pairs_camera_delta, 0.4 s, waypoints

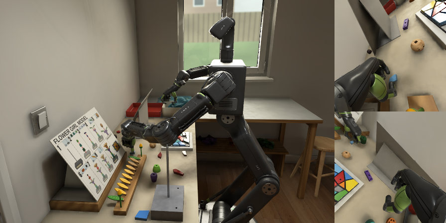R 13 -49 1665, 2 95 31, -100 4 -8, 21, tips 16 21 107, 17 72 108, 6 43 74, -10 40 66, -22 39 60. L -205 232 1393, 2 95 31, 22 30 -93, 13, tips 17 -27 106, 18 -66 107, 6 -43 74, -10 -40 66, -21 -39 60. Base. Camera 1438, -2 -95 -31

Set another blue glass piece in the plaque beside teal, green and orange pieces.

R: position x=+0 y=+0 z=+0 grip=+1 thumb thumb_x=+0 thumb_y=+0 thumb_z=+0 index index_x=+0 index_y=+0 index_z=+0 middle middle_x=+0 middle_y=+0 middle_z=-1 ring ring_x=+0 ring_y=+0 ring_z=+0 little little_x=+1 little_y=+0 little_z=-1 | L: position x=+0 y=+16 z=+5 rotation rx=-0.1 ry=-0.3 rz=-0.1 grip=+1 thumb thumb_x=+1 thumb_y=+0 thumb_z=+0 index index_x=+0 index_y=+0 index_z=+0 middle middle_x=+0 middle_y=+0 middle_z=+0 little little_x=+0 little_y=+0 little_z=+0 | base forward=+0 left=+0 turn_left=+0.0
